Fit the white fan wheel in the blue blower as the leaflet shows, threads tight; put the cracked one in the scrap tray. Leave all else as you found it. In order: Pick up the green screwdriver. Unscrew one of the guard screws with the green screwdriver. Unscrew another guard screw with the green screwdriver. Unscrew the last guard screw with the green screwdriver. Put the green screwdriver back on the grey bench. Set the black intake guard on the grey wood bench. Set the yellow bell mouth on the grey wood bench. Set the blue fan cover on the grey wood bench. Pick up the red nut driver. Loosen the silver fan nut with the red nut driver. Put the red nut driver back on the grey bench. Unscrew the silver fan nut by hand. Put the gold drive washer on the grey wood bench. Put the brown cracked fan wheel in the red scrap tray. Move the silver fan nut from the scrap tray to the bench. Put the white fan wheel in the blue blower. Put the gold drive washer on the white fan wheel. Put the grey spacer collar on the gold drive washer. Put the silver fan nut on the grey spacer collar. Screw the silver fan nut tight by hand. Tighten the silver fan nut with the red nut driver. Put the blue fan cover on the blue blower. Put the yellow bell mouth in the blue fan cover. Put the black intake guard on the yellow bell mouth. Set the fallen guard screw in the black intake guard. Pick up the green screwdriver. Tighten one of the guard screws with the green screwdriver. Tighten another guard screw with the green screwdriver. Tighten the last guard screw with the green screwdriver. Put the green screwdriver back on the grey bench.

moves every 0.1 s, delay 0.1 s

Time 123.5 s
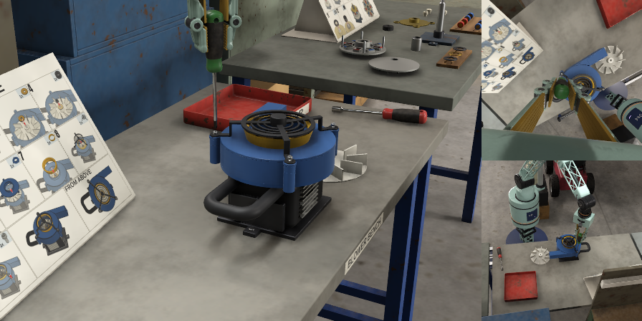C525 R489579534501600500596500529030e595444528

R500504501500542500500
R500507501500542500500
R500508500500534500500
R500504500500504500500
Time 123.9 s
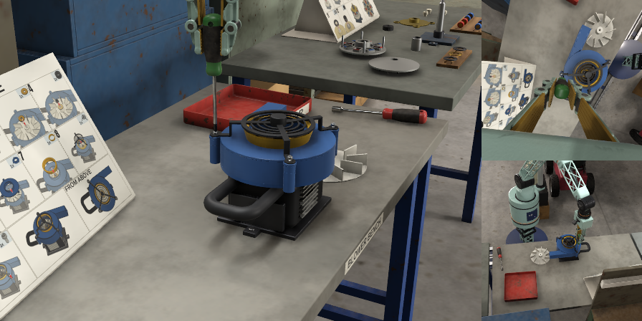C525 R489581534500600500595499469030e595445528

R501503499500474500500
R500503499500460500500
R500503499500457500500
R500503499500457500500
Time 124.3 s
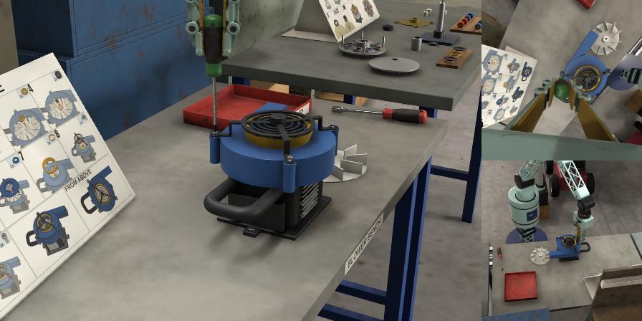C525 R489581534500600500600500502030e595445528

R500503499500456500500
R501503499500457500500
R501503500500457499500
R501503500499456499500
